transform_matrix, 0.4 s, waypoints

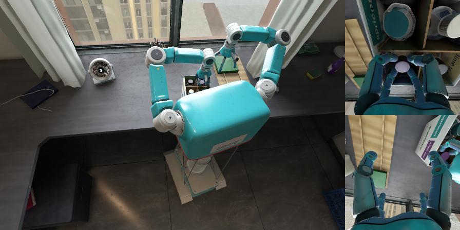R 340 -202 1077, 0 -1 -100, 70 72 -1, 126, tips 0 -71 123, 71 0 123, 0 71 123, -71 0 123. L 312 -64 977, 1 -2 -100, -46 89 -2, 31, tips 0 22 123, 22 0 123, 0 -22 123, -22 0 123. Base. Camera -351 424 1930, 46 -21 -87, -35 -94 4
right matrix: -0.715 0.699 0.000 0.340 0.699 0.715 -0.009 -0.202 -0.006 -0.007 -1.000 1.077; gripper: 0.126; thumb: 0.000 -0.071 0.123; index: 0.071 0.000 0.123; middle: 0.000 0.071 0.123; ring: -0.071 0.000 0.123
left matrix: -0.886 -0.464 0.007 0.312 -0.464 0.886 -0.021 -0.064 0.003 -0.022 -1.000 0.977; gripper: 0.031; thumb: 0.000 0.022 0.123; index: 0.022 0.000 0.123; middle: 0.000 -0.022 0.123; ring: -0.022 0.000 0.123
base: 0.000 0.000 0.000

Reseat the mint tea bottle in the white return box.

right matrix: -0.709 0.705 0.001 0.340 0.705 0.709 -0.009 -0.202 -0.007 -0.006 -1.000 1.078; index: 0.072 0.000 0.122
left matrix: -0.886 -0.463 0.006 0.312 -0.464 0.886 -0.012 -0.064 0.000 -0.014 -1.000 0.977; gripper: 0.035; thumb: 0.000 0.023 0.123; index: 0.024 0.000 0.124; middle: 0.000 -0.025 0.123; ring: -0.026 0.000 0.123
base: 0.000 0.000 0.001
